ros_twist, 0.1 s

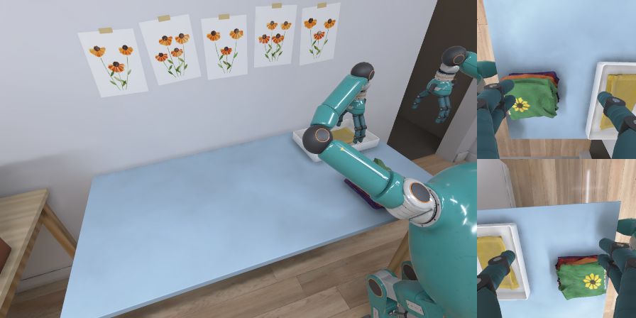R 441 -191 297, 3 0 -100, -100 0 -3, 111, tips 0 -65 146, 12 63 147, -12 63 147. L 439 205 296, 2 -1 -100, 100 -1 2, 111, tips 0 65 146, 12 -63 147, -12 -63 147. Base. Camera -281 848 843, 77 -19 -60, -29 -96 -6

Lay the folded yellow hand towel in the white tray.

right_twist: {linear: {x: -0.078, y: -0.052, z: 0.034}, angular: {x: -0.01, y: 0.04, z: 0.01}}
right_gripper: {position: 0.120}
right_thumb: {thumb_x: 0.000, thumb_y: -0.016, thumb_z: 0.000}
right_index: {index_x: 0.000, index_y: 0.019, index_z: 0.000}
right_middle: {middle_x: 0.000, middle_y: 0.019, middle_z: 0.000}
left_twist: {linear: {x: -0.075, y: 0.048, z: 0.034}, angular: {x: 0.04, y: 0.06, z: 0.00}}
left_gripper: {position: 0.119}
left_thumb: {thumb_x: 0.000, thumb_y: 0.017, thumb_z: 0.000}
left_index: {index_x: 0.000, index_y: -0.017, index_z: 0.000}
left_middle: {middle_x: 0.000, middle_y: -0.017, middle_z: 0.000}
cmd_vel: {linear: {x: 0.000, y: 0.000}, angular: {z: 0.00}}
